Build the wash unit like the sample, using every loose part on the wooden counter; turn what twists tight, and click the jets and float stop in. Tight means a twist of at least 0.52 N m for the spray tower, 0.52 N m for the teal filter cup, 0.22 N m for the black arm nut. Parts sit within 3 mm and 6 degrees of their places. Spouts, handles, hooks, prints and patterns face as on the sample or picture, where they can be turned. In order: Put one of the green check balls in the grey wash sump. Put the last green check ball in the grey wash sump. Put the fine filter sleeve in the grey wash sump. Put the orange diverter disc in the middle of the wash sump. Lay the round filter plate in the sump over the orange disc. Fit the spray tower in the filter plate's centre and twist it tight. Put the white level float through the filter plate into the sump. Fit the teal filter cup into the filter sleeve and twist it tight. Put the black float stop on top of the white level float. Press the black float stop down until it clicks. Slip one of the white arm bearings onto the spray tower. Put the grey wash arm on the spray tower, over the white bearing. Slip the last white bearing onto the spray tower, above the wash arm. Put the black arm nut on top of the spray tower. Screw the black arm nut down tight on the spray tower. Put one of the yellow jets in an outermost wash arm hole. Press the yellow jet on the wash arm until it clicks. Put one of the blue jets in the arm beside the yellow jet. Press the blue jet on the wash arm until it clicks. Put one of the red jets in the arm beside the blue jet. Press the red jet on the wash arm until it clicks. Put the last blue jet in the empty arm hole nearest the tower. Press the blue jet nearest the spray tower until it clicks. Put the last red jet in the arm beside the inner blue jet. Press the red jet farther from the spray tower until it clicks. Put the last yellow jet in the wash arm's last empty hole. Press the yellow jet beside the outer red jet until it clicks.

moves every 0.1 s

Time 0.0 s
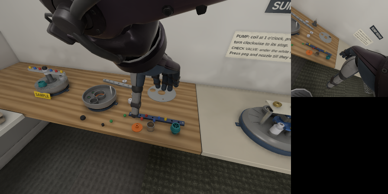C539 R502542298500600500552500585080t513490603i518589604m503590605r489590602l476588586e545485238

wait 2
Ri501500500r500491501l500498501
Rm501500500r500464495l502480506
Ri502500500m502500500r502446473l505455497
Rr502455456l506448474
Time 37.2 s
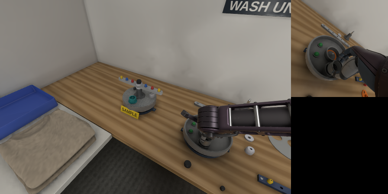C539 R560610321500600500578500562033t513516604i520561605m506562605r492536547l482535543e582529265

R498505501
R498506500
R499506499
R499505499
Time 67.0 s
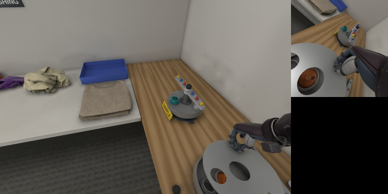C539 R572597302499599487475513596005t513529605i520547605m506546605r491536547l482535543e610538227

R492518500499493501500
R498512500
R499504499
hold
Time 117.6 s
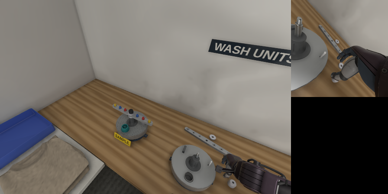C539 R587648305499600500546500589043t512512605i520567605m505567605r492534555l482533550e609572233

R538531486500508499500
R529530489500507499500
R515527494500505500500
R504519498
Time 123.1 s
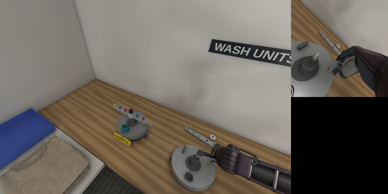C539 R574643315500600500554500584024t513520605i520556605m505557605r492535547l482535543e602573247

R498503498
R498504498
R498505499
R498505500
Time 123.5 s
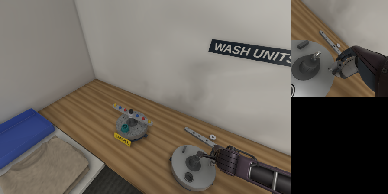C539 R574644314500600500554500584024t513520605i520556605m505557605r492535547l482535543e602574247

R498506500t500519495r499501499
R499506500
R499506499
R499505499
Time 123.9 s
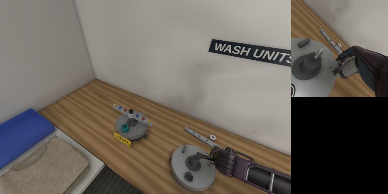C539 R573647314500600500554500584024t512520605i520556605m505557605r491536547l482535543e602576247

R499505499
R499506500
R499506500
R499506500
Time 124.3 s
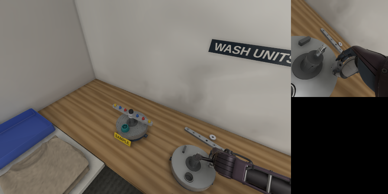C539 R573649314500600500554500584024t512521605i520556605m505557605r491536547l482535543e601577247

R499505500
R499506499
R498506499
R499506500
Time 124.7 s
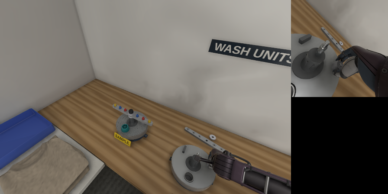C539 R573652314500600500554500584024t512521605i520556605m505557605r491536547l482535543e601579247

R499505500
R499505500
R499505499
R499506499e499501501
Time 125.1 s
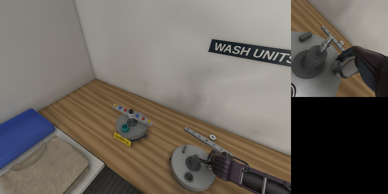C539 R573654314500600500554500584024t512521605i520556605m505557605r491536547l482535543e600580247

R499506500e498502502
R499499500
hold
R499500500
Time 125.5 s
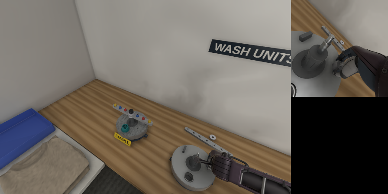C539 R574654314500600500554500584024t512521605i520556605m505557605r491536547l482535543e600580247

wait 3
Rt501517495m500490497
Rt500508498i500497499m500496499
Rt500499500i500501500m500501500
Rt500497500i500503500m500503500
Rt500496500i500505500m500504500
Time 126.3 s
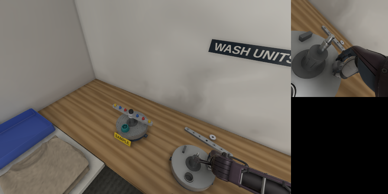C539 R574655314500600500554500584027t512519605i520558605m505559606r491536547l482535543e600580247

Rt500493500i500508500m500507500r500500501l500500501
Rt501495500i500506500m500505500r500498505l500498504
Rt501497500i500503500r500499504l500499503
Rt501500500r500499506l501498504
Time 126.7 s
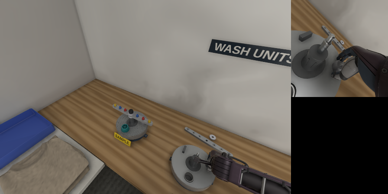C539 R573655314500600500554500584039t512513605i520565605m505565606r491535550l481534546e600580247

R499493500500499500500m501500500r500499504l500500502
R499481500r500499504
R503471495500495500500r500500502l500500501
R509467486500488500500r500500501l501500501
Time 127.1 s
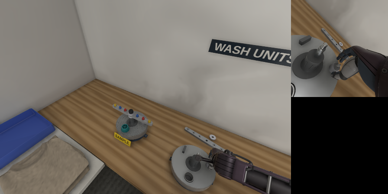C539 R574648314500600500551500586039t513514605i520565605m506565606r491534555l481534548e602577245

R517472475500483500500
R525481465500482500500l501500501
R530491458500482500500t500494500i500506500m500506500e521478446
R531498455500483500500
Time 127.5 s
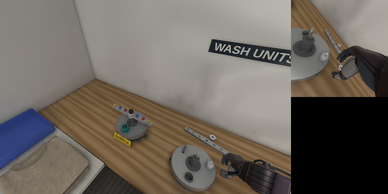C539 R583640301500600500529500596040t513513605i520566605m506566606r491534555l482534549e611567228

R531502455500483500500
R532504455500484500500l500499501
R533505456500484500500
R533505455499484500500e499487454
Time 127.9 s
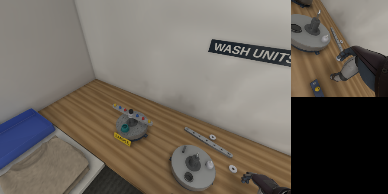C539 R597642283500600500506500600050t513508605i520571605m506571606r491534555l482533550e614562206

R529504459499485500500e497490464
R524503465500487500500
R521503471500489500500e498489482
R521503473499490499500e495500478
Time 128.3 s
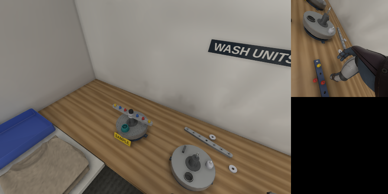C539 R608643268499600500488500599050t513508605i520571605m506571606r491534555l482533550e613557194

R523504470499489499500
R523504466500487500500
R526503462500486501500
R529503459500484500500
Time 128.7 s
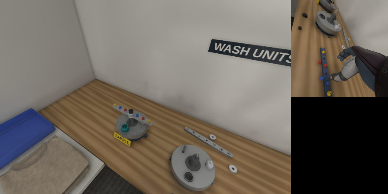C539 R618645254500600500472500596050t513508605i520571605m506571606r491534555l482533550e609561183

R531504457500483500500
R532505456500483500500
R531508458500483500500
R530512460500483499500
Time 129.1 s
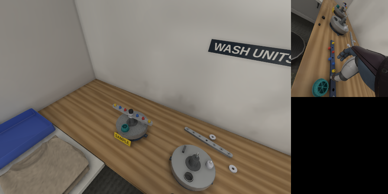C539 R631647236499600500451500587050t513508605i520571605m506571606r491534555l482533550e608563181

R522517471500486499500
R511521485500491499500e504516518
R502517496e502515511
R499508499499498500500
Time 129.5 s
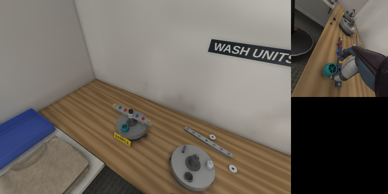C539 R637654228499600501439499580050t513508605i520571605m506571606r491534555l482533550e610568187

hold
hold
hold
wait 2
R499507500
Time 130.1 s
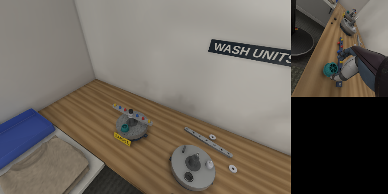C539 R637655228499600500439500579050t513508605i520571605m506571606r491534555l482533550e610568187

R499515500500500499500
R499519501e499516508
R499516501t500505500i500495500m500495500e498516506
R498510500e498512503
